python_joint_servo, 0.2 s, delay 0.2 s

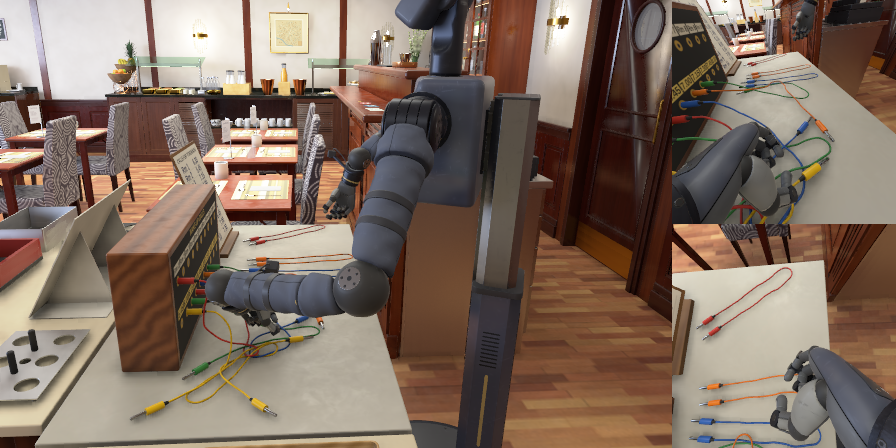R joints 82 74 -118 120 -131 46 -15, 456 -293 140, 40 64 -65, 9 -74 -67, 11, tips 17 28 106, 17 66 108, 7 43 74, -10 40 66, -21 39 59. L joints 0 44 -15 89 91 -76 -47, 353 259 40, -43 -28 -86, -54 84 0, 11, tips 17 -29 107, 17 -66 108, 6 -44 74, -10 -40 66, -21 -39 60. Torso joints 791. Camera -140 1190 635, 33 -89 -31, -93 -35 1
right.servo_j([1.439, 1.296, -2.057, 2.095, -2.293, 0.803, -0.255])
right.gripper.move(0.011)
right.move_thumb(0.017, 0.028, 0.106)
right.move_index(0.017, 0.066, 0.108)
right.move_middle(0.007, 0.043, 0.074)
right.move_ring(-0.010, 0.040, 0.066)
right.move_little(-0.021, 0.039, 0.059)
left.servo_j([0.008, 0.764, -0.262, 1.559, 1.587, -1.334, -0.818])
left.gripper.move(0.011)
left.move_thumb(0.017, -0.029, 0.107)
left.move_index(0.017, -0.066, 0.108)
left.move_middle(0.006, -0.044, 0.074)
left.move_ring(-0.010, -0.040, 0.066)
left.move_little(-0.021, -0.039, 0.060)
torso.move(0.791)

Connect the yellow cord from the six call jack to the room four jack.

right.gripper.move(0.012)
right.move_middle(0.007, 0.044, 0.074)
left.servo_j([-0.082, 0.774, -0.211, 1.600, 1.588, -1.258, -0.782])
left.move_little(-0.021, -0.040, 0.060)
